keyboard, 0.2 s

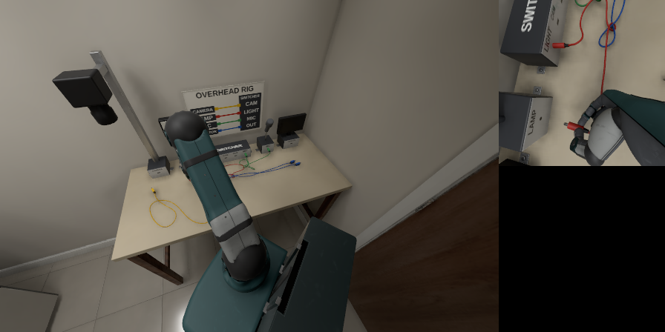R -343 727 609, -75 50 43, 58 82 6, 1, tips 18 33 108, 19 54 110, 7 45 63. Base. Head -59 47. Camera 1629, 0 73 69, 100 0 0

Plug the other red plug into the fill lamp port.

> a3 r1 w15 i2 q2 l1 x1
